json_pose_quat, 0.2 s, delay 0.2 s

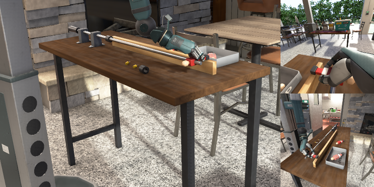R 402 -542 67, 69 -18 -70, -25 -97 0, 13, tips 15 26 124, 15 65 126, 6 45 63. Base. Camera -785 -1286 442, 70 62 -34, 65 -76 -6
{"arm": {"position": [0.402, -0.542, 0.067], "rotation": [0.051, 0.914, -0.116, 0.387], "gripper": 0.013, "thumb": [0.015, 0.026, 0.124], "index": [0.015, 0.065, 0.126], "middle": [0.006, 0.045, 0.063]}, "base": [0.000, 0.000, 0.000]}

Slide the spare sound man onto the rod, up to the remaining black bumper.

{"arm": {"position": [0.402, -0.541, 0.065], "rotation": [0.050, 0.913, -0.116, 0.387], "gripper": 0.026, "thumb": [0.015, 0.019, 0.124], "index": [0.015, 0.076, 0.126], "middle": [0.006, 0.044, 0.071]}}
